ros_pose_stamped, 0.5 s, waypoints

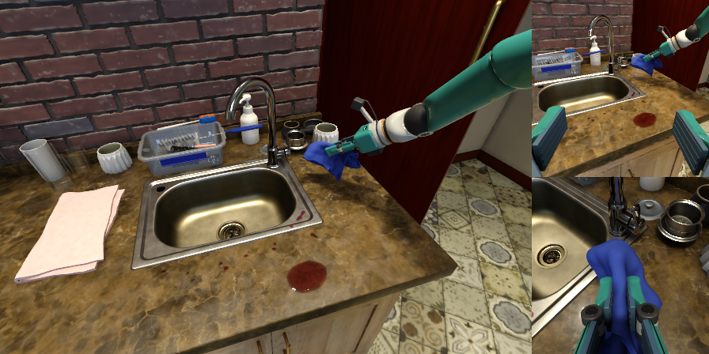R 469 -592 951, 82 -3 -57, -4 -100 1, 11. L 391 53 1091, 33 -94 -7, -94 -33 -2, 96. Camera 307 40 1360, 41 -66 -62, -87 -50 -5
right_pose: {position: {x: 0.4694, y: -0.5922, z: 0.9507}, orientation: {x: 0.887, y: -0.015, z: 0.461, w: 0.011}}
right_gripper: {position: 0.0111}
left_pose: {position: {x: 0.3915, y: 0.0530, z: 1.0909}, orientation: {x: 0.592, y: -0.429, z: 0.560, w: 0.390}}
left_gripper: {position: 0.0960}

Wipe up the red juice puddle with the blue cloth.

right_pose: {position: {x: 0.4425, y: -0.4791, z: 0.9624}, orientation: {x: 0.882, y: 0.100, z: 0.458, w: -0.054}}
right_gripper: {position: 0.0060}
left_pose: {position: {x: 0.3914, y: 0.0531, z: 1.0907}, orientation: {x: 0.592, y: -0.429, z: 0.560, w: 0.389}}
